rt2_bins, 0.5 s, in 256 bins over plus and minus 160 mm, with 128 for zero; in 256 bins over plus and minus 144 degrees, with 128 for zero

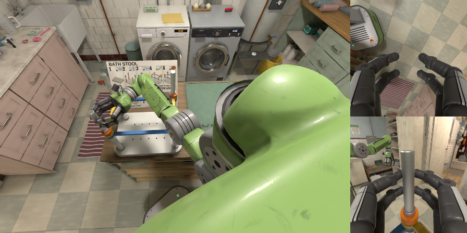R 500 -5 323, -21 98 -1, 98 21 0, 15, tips 18 -15 146, 18 15 145, -18 15 146, -18 -16 145. L 164 585 162, -1 0 -100, 26 97 0, 34, tips 18 25 146, 18 -25 146, -18 -25 147, -18 25 147. Base. Head -40 57. Camera 88 -44 798, 41 -35 -84, -65 -76 0

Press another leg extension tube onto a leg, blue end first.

0 127 127 123 128 128 128 254 128 125 131 128 133 132 128 133 133 128 123 132 128 128 128 128 128 128 185 128 128 128 128 128 128 128 128 128 128 128 128 128 128 128 128 128
